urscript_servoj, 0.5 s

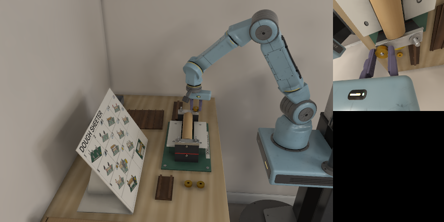R joints -15 26 -28 113 3 53 61, 508 -46 126, 0 1 -100, 99 -14 0, 27. Torso joints 517. Base. Camera 521 1126 783, 8 -86 -50, -100 -9 -1
servoj([-0.2694, 0.4509, -0.4886, 1.9641, 0.0580, 0.9290, 1.0727])
rq_move(160)
set_torso([0.517])
set_base([0.000, 0.000, 0.0000])

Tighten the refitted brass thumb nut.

servoj([-0.5110, 0.5351, -0.8659, 1.9862, 0.2663, 1.0195, 1.9773])
rq_move(188)
